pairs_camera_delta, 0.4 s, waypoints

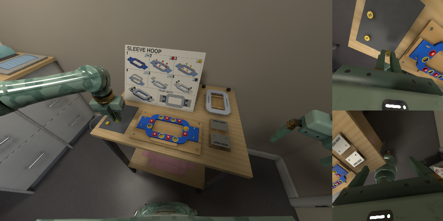R 387 113 323, 0 66 75, 81 44 -38, 110. L -226 36 506, 0 66 75, 100 0 1, 15. Base. Head -1 48. Camera 474, 0 -66 -75

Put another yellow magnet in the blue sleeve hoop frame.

R: position x=+0 y=+0 z=+0 | L: position x=+158 y=+35 z=-32 rotation rx=-0.2 ry=+0.0 rz=+0.0 grip=-4
